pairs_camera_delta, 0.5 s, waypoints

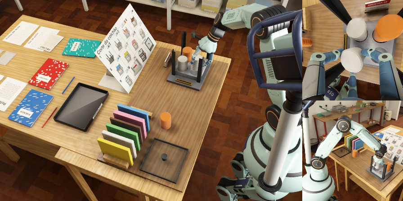R 237 -205 1524, -40 65 65, 73 -20 65, 48, tips 0 -32 146, 27 17 146, -28 16 146. Base. Camera 1257, -6 -59 -80

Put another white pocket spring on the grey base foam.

position x=+1 y=+8 z=+11 rotation rx=-0.2 ry=+0.0 rz=-0.2 grip=-16 thumb thumb_x=+0 thumb_y=+6 thumb_z=-2 index index_x=-5 index_y=-5 index_z=-2 middle middle_x=+7 middle_y=-5 middle_z=-2 | base forward=+0 left=+0 turn_left=+0.0
